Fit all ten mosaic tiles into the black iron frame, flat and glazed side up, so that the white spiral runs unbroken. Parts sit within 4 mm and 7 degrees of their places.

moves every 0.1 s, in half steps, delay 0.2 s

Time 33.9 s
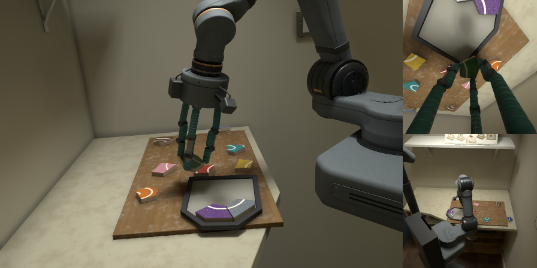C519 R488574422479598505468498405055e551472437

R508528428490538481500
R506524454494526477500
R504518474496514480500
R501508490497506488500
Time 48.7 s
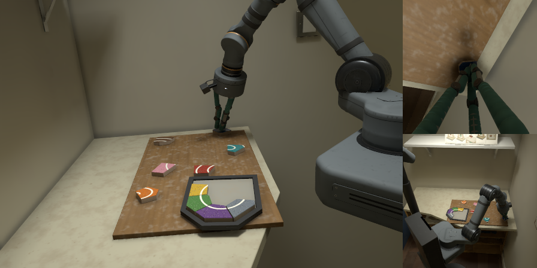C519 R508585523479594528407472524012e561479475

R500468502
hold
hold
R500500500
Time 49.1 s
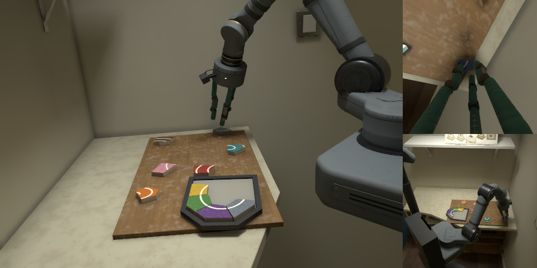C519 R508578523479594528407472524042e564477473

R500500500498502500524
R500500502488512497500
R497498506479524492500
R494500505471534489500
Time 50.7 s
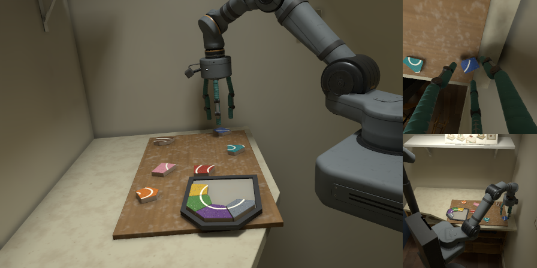C519 R507579524500600500419500559070e548488485

R502538500500500500491
R502528500
R500516500500500500485
hold
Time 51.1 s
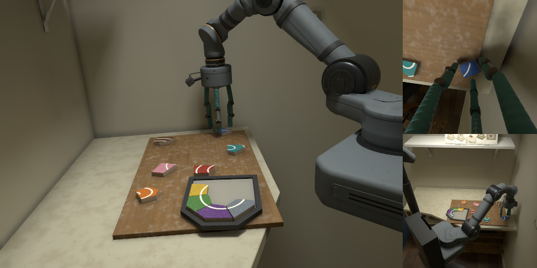C519 R507587524500600500419500559061e547490487

R500498498
hold
R500498500
R500500500500500500493
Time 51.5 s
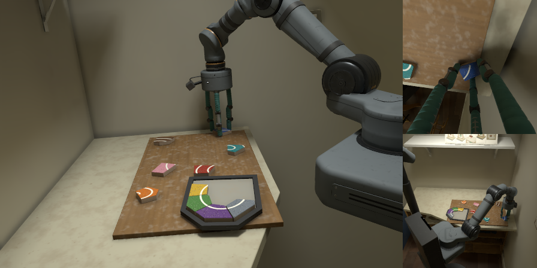C519 R507588524500600500419500558050e547490487

R500500500500500500504
hold
R500498500
R500490500
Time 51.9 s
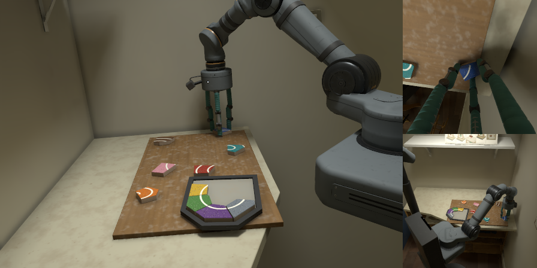C519 R507588524500600500419500558050e547490487

R500480500
R500468500
R500464500
R500476500
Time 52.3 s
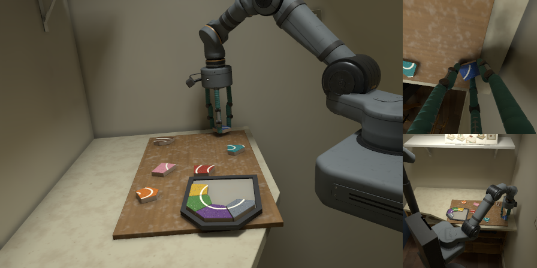C519 R507584524500600500419500558050e548489486

hold
hold
hold
R495488486509494507500
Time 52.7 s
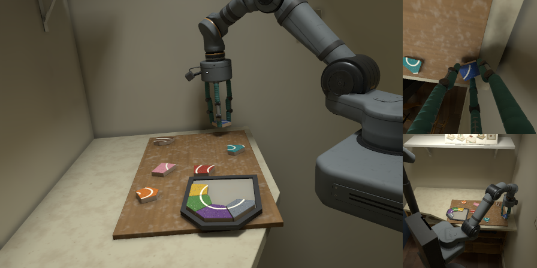C519 R507581524500600500419500558050e548488485

R491478467519488516500
R491470441524484520500
R487470423526478522500
R482474406526476522500
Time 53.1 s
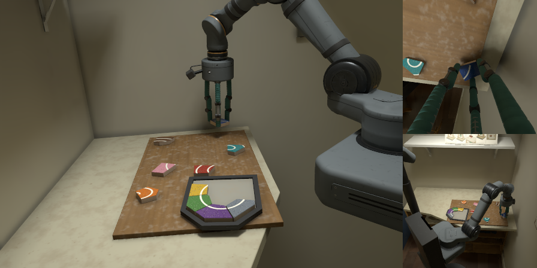C519 R506577517490599512415485551050e555479476

R481480396523474518500
R481486390513474511500
R481490390506476505500
R481496390500476498500
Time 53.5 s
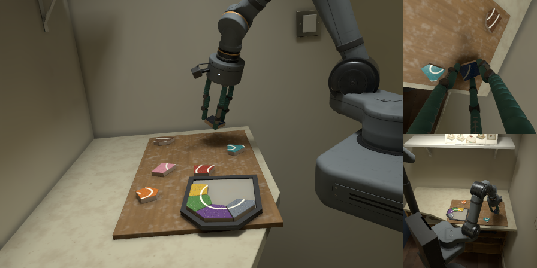C519 R502572495472593525411465530050e567470458

R484500388497476494500
R484502386495476492500
R484506386493476487500
R484510388491476485500
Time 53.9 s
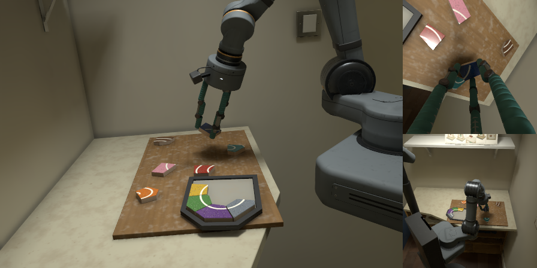C519 R498571471470593520406468513050e568469451

R484514388489474483500
R484518388489474483500e450510478
R485522390491476483500e442514473
R490526407494478481500
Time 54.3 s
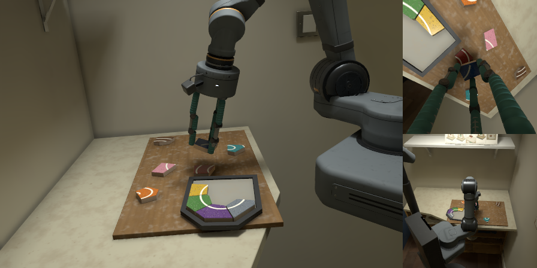C519 R494574446479597509402479497050e559470445

R490530427492480479500
R494528453492486477500
R498524474492492477500
R501514488493496485500
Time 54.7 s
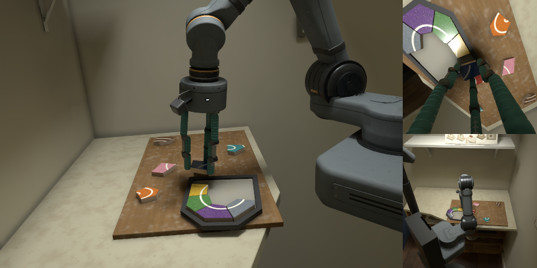C519 R493580430494600503402494483050e545473439

hold
hold
hold
hold
